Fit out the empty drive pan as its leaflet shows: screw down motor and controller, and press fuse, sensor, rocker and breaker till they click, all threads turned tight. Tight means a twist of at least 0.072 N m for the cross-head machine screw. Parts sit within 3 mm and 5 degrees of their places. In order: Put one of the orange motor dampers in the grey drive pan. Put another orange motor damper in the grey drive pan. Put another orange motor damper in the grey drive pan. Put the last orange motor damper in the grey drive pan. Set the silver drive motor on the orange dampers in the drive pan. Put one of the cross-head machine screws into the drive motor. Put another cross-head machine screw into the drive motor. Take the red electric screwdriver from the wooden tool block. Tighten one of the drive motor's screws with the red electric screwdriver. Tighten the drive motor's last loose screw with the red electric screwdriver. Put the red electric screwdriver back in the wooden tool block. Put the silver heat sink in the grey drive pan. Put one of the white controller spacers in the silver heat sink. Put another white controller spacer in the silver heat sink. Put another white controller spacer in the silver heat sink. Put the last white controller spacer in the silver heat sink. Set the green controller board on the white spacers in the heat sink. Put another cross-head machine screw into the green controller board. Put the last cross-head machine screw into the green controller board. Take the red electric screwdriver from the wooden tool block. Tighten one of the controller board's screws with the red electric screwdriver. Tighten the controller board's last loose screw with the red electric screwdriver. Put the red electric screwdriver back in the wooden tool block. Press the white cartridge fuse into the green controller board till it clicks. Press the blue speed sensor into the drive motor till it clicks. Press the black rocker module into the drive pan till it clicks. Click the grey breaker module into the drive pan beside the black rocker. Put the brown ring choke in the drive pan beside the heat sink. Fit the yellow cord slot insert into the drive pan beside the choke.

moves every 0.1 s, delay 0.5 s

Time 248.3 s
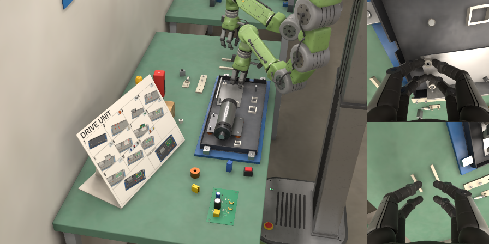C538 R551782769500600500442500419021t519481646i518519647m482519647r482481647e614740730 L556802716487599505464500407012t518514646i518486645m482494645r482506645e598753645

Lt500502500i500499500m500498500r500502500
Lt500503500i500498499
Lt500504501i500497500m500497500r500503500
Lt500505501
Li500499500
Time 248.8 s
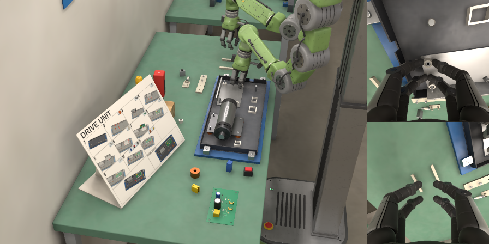C538 R551782769500600500442500419021t519481646i518519647m482519647r482481647e614740730 L556802716487599505464500407014t518515646i518484646m482493646r482507646e598753645

Lt500504500i500502500
Li500503500
hold
hold
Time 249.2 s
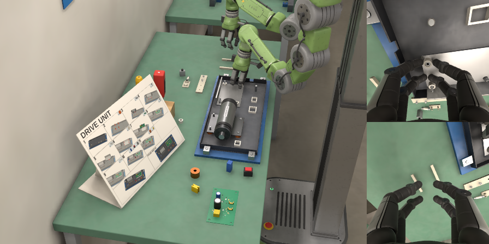C538 R551782769500600500442500419021t519481646i518519647m482519647r482481647e614740730 L556802716487599505464500407021t518518646i518481646m482490646r482510646e598753645

hold
hold
L501493499
L501485498t500502501i500498500m500495500r500505500
L498477496t500500501i500497500m500492500r500508500
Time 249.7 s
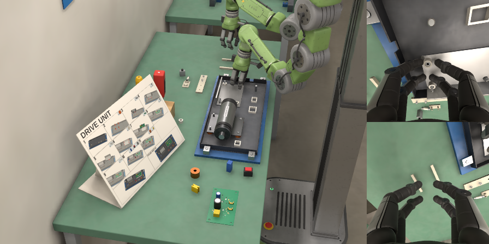C538 R551782769500600500442500419021t519481646i518519647m482519647r482481647e614740730 L556802716487599505464500407021t518521646i518484646m482489646r482510646e598753645

L493472491t500498500i500497500m500492500r500508500
L481475480499498499500i500498501r500506501
L469483469499497498500i500498501m500497501
L463491464499497497500
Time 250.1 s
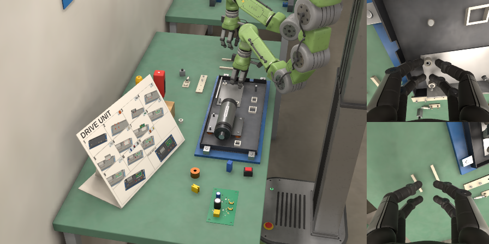C538 R551782769500600500442500419021t519481646i518519647m482519647r482481647e614740730 L556799716487599505464500407022t518522646i518484646m482489646r482511646e598752645

L462496462498497497500
L462498461498497498500
L462499461499497498500
L462501461499496498500
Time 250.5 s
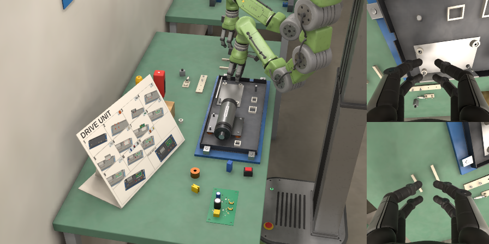C538 R551782769500600500442500419021t519481646i518519647m482519647r482481647e614740730 L548789708488599505466501406023t518520646i518481646m482481646r482519647e595751643

L462502462498496499500
L462503462498497499500
L462504462499497498500
L462505462499497498500
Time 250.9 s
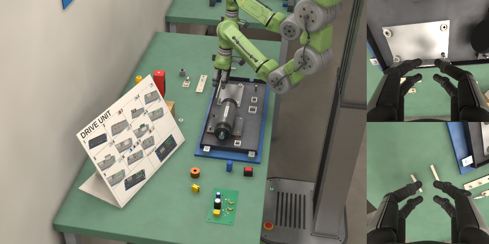C538 R551782769500600500442500419021t519481646i518519647m482519647r482481647e614740730 L531788691493600503470501405024t518520646i518480646m482480647r482520647e590749640

L463506463499497499500
L467508467499497499500
L473510472499497499500
L482509480
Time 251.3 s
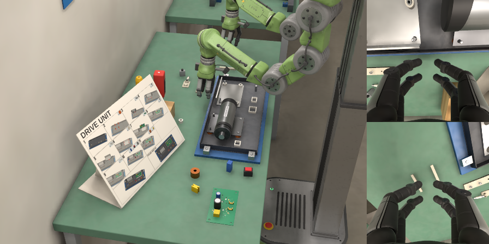C538 R551782769500600500442500419021t519481646i518519647m482519647r482481647e614740730 L514790675497600501475501403024t518520646i518480646m482480647r482520647e582748639

L490507488500499500500
L496503495
hold
hold
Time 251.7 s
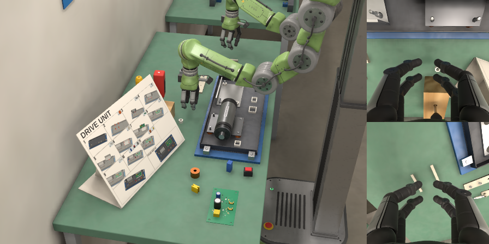C538 R551782769500600500442500419021t519481646i518519647m482519647r482481647e614740729 L499794659500600500480500402024t518520646i518480646m482480647r482520647e572745636

hold
L501500499
hold
hold
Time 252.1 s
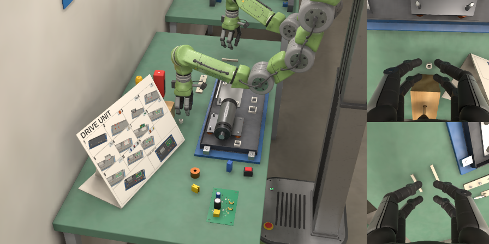C538 R551782769500600500442500419021t519481646i518519647m482519647r482481647e614740729 L497795657500600500480501402024t518520646i518480646m482480647r482520647e570745636

hold
L502507497
L503516496499500500500
L502522497
L501523498
L501518499
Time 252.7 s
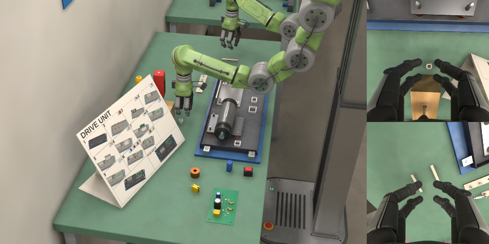C538 R551782769500600500442500419021t519481646i518519647m482519647r482481647e614740729 L497796657500600500480500402024t518520646i518480646m482480647r482520647e570745636

L501512499
L501506499
hold
hold
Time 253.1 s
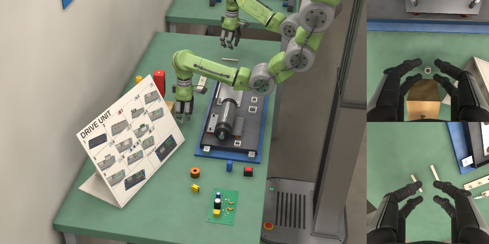C538 R551782769500600500442500419021t519481646i518519647m482519647r482481647e614740729 L497803656501600499480499402024t518520646i518480646m482480647r482520647e571747635

Lt500498500i500503500m500503500r500497500
Lt500495500i500505500m500505500r500495500
Lm500505500r500495500
Lt500495500i500505500m500506500r500495500
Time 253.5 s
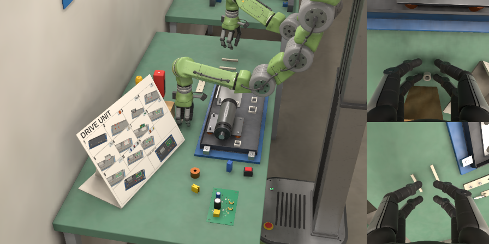C538 R551782769500600500442500419021t519481646i518519647m482519647r482481647e614740729 L497808656500600499480499402024t518520646i518480646m482480647r482520647e571747635

Lt500495500i500505500m500506500r500494500
Lt500495500i500505500m500501499r500499499
Lt500495500i500505500m500501499r500500499
Lt500495500i500505500
Lt500495500i500505500
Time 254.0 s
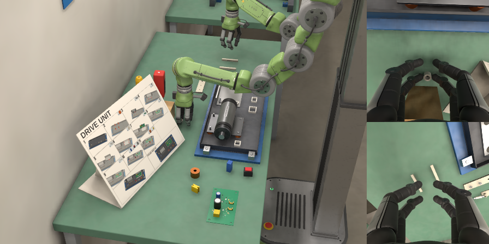C538 R551782769500600500442500419021t519481646i518519647m482519647r482481647e614740729 L497808656500600499480499402015t518515646i518484647m482483647r482516647e571747635

Lt500496500i500505500
Lt500498499i500504498m500506498r500495498
Lt500496497i500508495m500511496r500490496
L501500500t500499498i500504497m500506498r500494498
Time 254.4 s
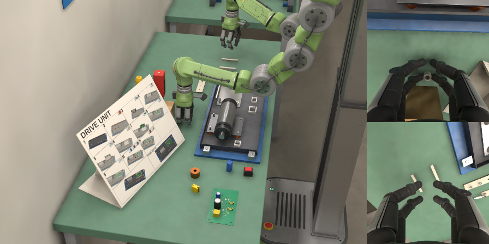C538 R551782769500600500442500419021t519481646i518519647m482519647r482481647e614740730 L497808656500600500480500402001t518508646i518491647m482483647r482516647e571747635

hold
hold
Li500503499
hold
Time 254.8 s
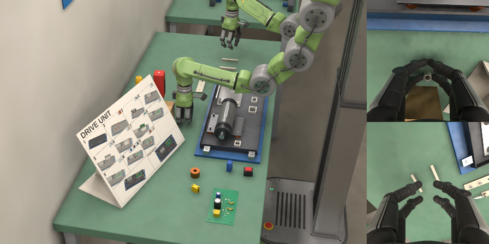C538 R551782769500600500442500419021t519481646i518519647m482519647r482481647e614740729 L497808656500600499480499402000t518506647i518493647m482485647r482515646e571747635

hold
hold
hold
hold
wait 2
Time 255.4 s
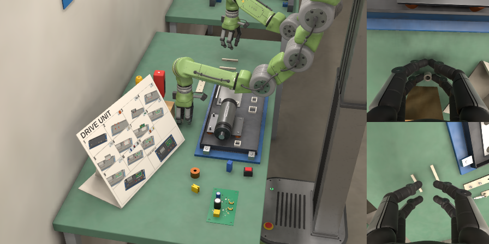C538 R551782769500600500442500419021t519481646i518519647m482519647r482481647e614740729 L497808656500600499480499402000t518507646i518494646m482485646r482515646e572747635

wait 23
L501494499
L501487499
L501478500
L503472501
L514471507
L528474514501499499500
L537481520
L541488525500500498500
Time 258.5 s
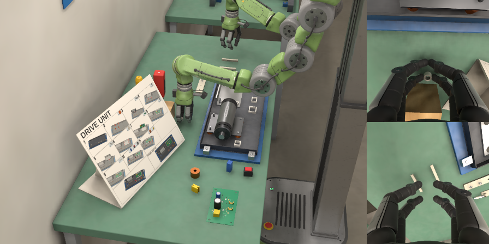C538 R551782769500600500442500419021t519481646i518519647m482519647r482481647e614740729 L497803656500600499480499402000t518507646i518494646m482485646r482515646e572747635

L543493527
L543495527
L543498527
L542501527500500500500
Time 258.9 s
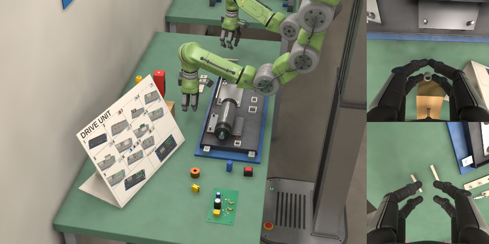C538 R551782769500600500442500419021t519481646i518519647m482519647r482481647e614740729 L507792662500600501481500402000t518507646i518494646m482485646r482515646e578747635

L537506523
L530510519500500500500
L520510513
L511508507
